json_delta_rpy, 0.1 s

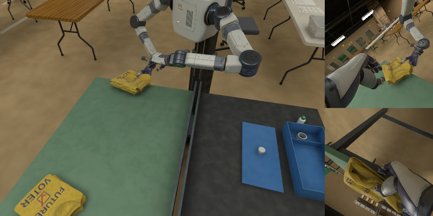R 400 -187 815, 93 26 25, 24 7 -97, 27, tips 15 32 123, 23 74 125, 7 73 125, -10 43 56, -22 42 51. L 432 75 1061, 7 -42 -91, -15 89 -42, 21, tips 15 -29 124, 21 -65 125, 4 -65 125, -13 -65 122, -28 -67 109. Camera 1078 882 1769, -46 -53 -71, -76 66 0

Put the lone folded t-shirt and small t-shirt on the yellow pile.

{"right": {"position": {"x": -0.2, "y": -0.2, "z": 2.4}, "rotation": {"roll": 0.2, "pitch": -0.1, "yaw": 0.0}, "grip": 0.12}}
